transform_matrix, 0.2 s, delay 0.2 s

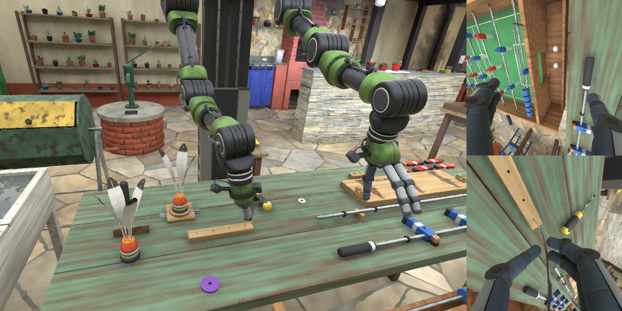R 624 -72 121, -43 38 -82, -82 22 53, 8, tips 0 -13 146, 12 12 147, -12 12 147. L 804 190 236, 41 10 -91, -91 13 -40, 126, tips 0 75 145, 12 -74 147, -12 -74 147. Base. Camera 1215 -296 571, -87 24 -42, 24 97 6
right matrix: -0.378 -0.819 -0.431 0.624 -0.901 0.218 0.376 -0.072 -0.214 0.530 -0.820 0.121; gripper: 0.008; thumb: 0.000 -0.013 0.146; index: 0.012 0.012 0.147; middle: -0.012 0.012 0.147
left matrix: -0.075 -0.909 0.410 0.804 -0.987 0.126 0.096 0.190 -0.139 -0.398 -0.907 0.236; gripper: 0.126; thumb: 0.000 0.075 0.145; index: 0.012 -0.074 0.147; middle: -0.012 -0.074 0.147
base: 0.000 0.000 0.000

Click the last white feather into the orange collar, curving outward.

right matrix: -0.378 -0.819 -0.431 0.624 -0.901 0.218 0.375 -0.071 -0.213 0.530 -0.821 0.122; gripper: 0.000; thumb: 0.000 -0.008 0.145; index: 0.012 0.007 0.146; middle: -0.012 0.007 0.146
left matrix: -0.076 -0.909 0.411 0.804 -0.987 0.126 0.097 0.190 -0.140 -0.398 -0.907 0.237
